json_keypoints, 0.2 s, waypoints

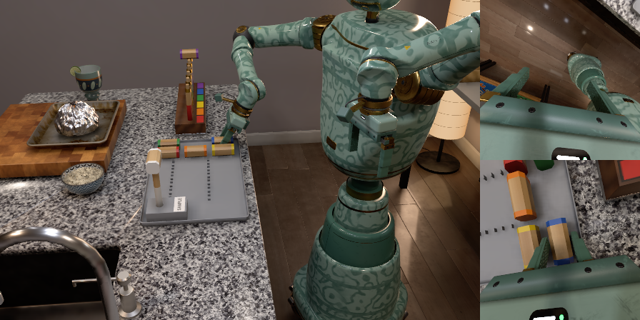R 442 -226 27, 47 -14 -87, -27 -96 1, 42. L 297 402 273, 0 0 -100, 0 -100 0, 110. Base. Camera 870 1189 837, -28 -81 -52, -94 34 -2
{"right": {"points": [385.4, -209.2, 131.5, 450.5, -196.6, 26.9, 433.6, -255.8, 27.4]}, "left": {"points": [297.3, 401.9, 392.9, 296.9, 337.0, 272.9, 297.0, 467.0, 273.0]}, "base": [0.0, 0.0, 0.000]}

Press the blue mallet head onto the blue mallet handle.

{"right": {"points": [385.1, -209.2, 127.3, 450.2, -196.6, 22.7, 433.3, -255.9, 23.2]}, "left": {"points": [297.1, 401.9, 393.0, 296.8, 336.9, 273.0, 296.8, 466.9, 273.0]}, "base": [0.0, -0.1, 0.000]}
